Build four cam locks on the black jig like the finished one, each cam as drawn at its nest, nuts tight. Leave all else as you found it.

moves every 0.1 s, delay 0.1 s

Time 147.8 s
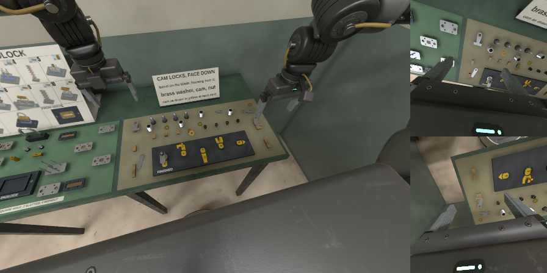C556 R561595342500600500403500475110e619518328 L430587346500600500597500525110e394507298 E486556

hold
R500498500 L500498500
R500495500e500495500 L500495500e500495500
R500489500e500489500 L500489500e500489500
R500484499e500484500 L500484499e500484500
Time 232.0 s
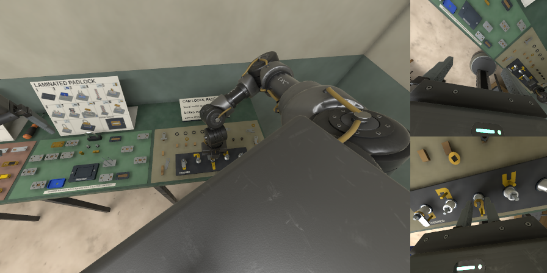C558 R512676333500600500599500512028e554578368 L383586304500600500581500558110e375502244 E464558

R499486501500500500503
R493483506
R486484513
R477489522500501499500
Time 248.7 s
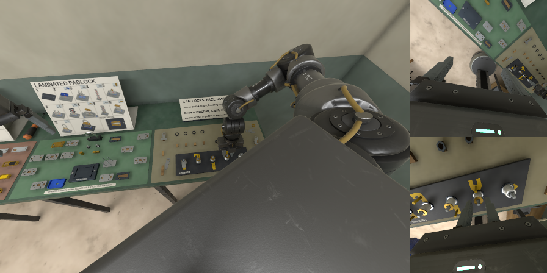C558 R532673336501599488599500511028e577572367 L383587304500600500581500558110e375502244 E464558

R519489523501500500500
R526496530501500500500
R531500538502500500500
R535501543503500500500e532487488
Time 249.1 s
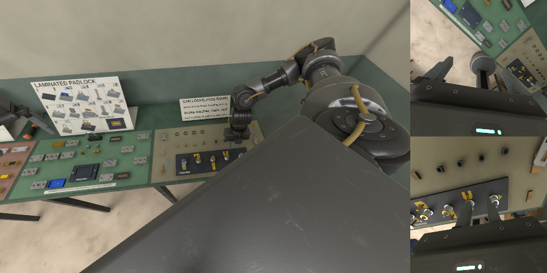C558 R540669347501599489599500512031e587566365 L383587304500600500581500558110e375502244 E464558

R538500545503501500500e529485488
R537500545503501500500
R536500545504500500500
R536500544504500500500
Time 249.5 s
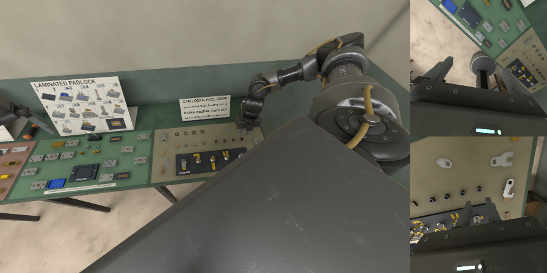C558 R556669366501600494599500511031e600560360 L383587304500600500581500558110e375502244 E464558

R535500542503500500500
R532500539503501500500
R526500533
R521502526502500500500
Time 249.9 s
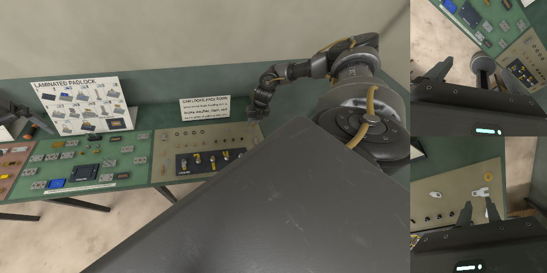C558 R570669383500600498599500510031e605559356 L383587304500600500581500558110e375502244 E464558

R515511518
R510518512
R505517506501500500500
R501513502
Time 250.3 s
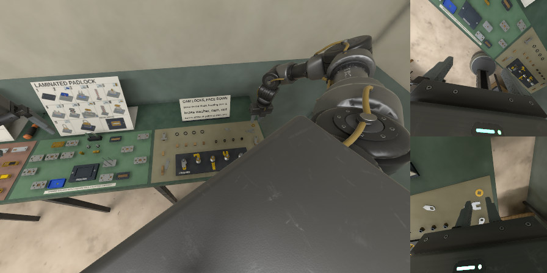C558 R576675391500600499599500510031e603562357 L383587304500600500581500558110e375502244 E464558

R500507500
hold
hold
hold
